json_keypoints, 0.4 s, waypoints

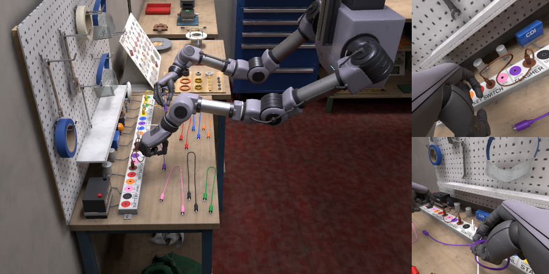R 664 -199 125, -2 64 -77, 95 25 18, 3, tips 15 38 124, 21 56 125, 5 56 125, -12 43 56, -28 40 51. L 718 114 87, 0 1 -100, -100 -5 0, 10, tips 15 -29 108, 22 -64 110, 5 -43 74, -11 -40 66, -27 -38 59. Base. Camera 672 1352 1000, -9 -82 -56, -99 11 0
{"right": {"points": [666.4, -276.3, 217.5, 652.9, -202.2, 123.4, 674.7, -196.4, 127.6], "thumb": [14.8, 37.9, 124.0], "index": [21.2, 55.8, 125.5], "middle": [5.0, 56.1, 125.1], "ring": [-11.8, 43.1, 55.7], "little": [-27.7, 40.1, 50.6]}, "left": {"points": [718.0, 112.7, 207.0, 703.1, 112.8, 86.9, 733.2, 114.4, 87.0], "thumb": [15.3, -28.8, 108.3], "index": [22.5, -64.4, 110.1], "middle": [5.0, -43.5, 74.3], "ring": [-11.3, -40.1, 66.0], "little": [-27.1, -37.8, 59.5]}, "base": [0.0, 0.0, 0.000]}

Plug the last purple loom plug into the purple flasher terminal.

{"right": {"points": [665.7, -276.3, 216.9, 653.6, -201.8, 123.1, 672.6, -196.8, 126.8], "thumb": [17.0, 57.2, 116.6], "index": [20.2, 45.4, 121.4], "middle": [5.0, 47.4, 121.2], "ring": [-11.6, 42.5, 55.9], "little": [-27.3, 39.3, 51.3]}, "left": {"points": [717.1, 111.7, 206.9, 702.1, 111.9, 86.9, 732.2, 113.5, 86.9], "thumb": [15.3, -28.2, 108.5], "index": [22.8, -64.4, 110.1], "middle": [5.0, -43.5, 73.6], "ring": [-11.4, -40.1, 65.5], "little": [-27.4, -38.0, 59.0]}, "base": [-7.0, -99.8, 0.115]}
